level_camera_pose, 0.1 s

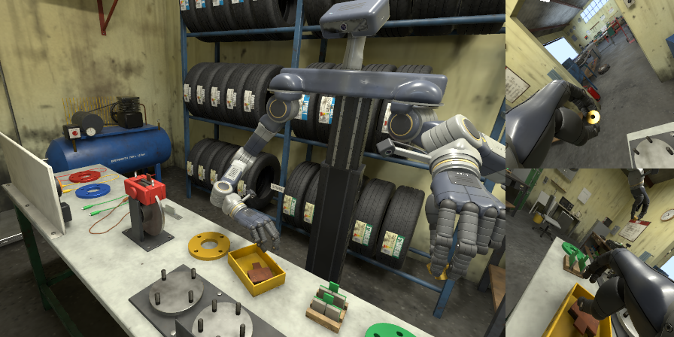R 78 492 659, 42 82 -38, 58 -57 -58, 32, tips 15 21 124, 23 68 125, 7 68 125, -10 40 63, -21 40 58. L 264 226 283, -18 90 -41, 37 45 81, 19, tips 14 -30 124, 23 -64 125, 6 -63 125, -10 -43 56, -22 -42 51. Base. Camera 1379, 2 34 94, 100 -5 0
R520623415542582462558443442032t500500500i500500500m500500500r500500500l500500500 L566556321482590459537545581019t500500500i500500500m500500500r500500500l500500500 B500500500

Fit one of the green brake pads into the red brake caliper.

R526622417526588461580458457027t500504501m500499500r500500502l500500502 L566557321482590459537544581004t502486496i499509497m500505498
